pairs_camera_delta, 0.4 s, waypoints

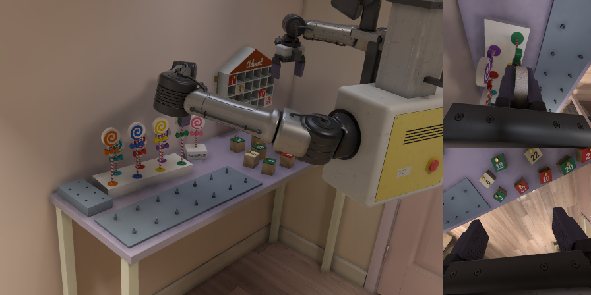R 238 -269 1659, -7 91 41, 86 -15 48, 94. L -132 -89 1558, -6 89 44, 65 37 -66, 12. Base. Camera 764, 7 -91 -41

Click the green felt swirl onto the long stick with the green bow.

R: position x=+0 y=+0 z=+0 | L: position x=+1 y=+20 z=+16 rotation rx=-2.1 ry=-0.1 rz=+0.9 grip=-3 | base forward=+0 left=+0 turn_left=+0.0
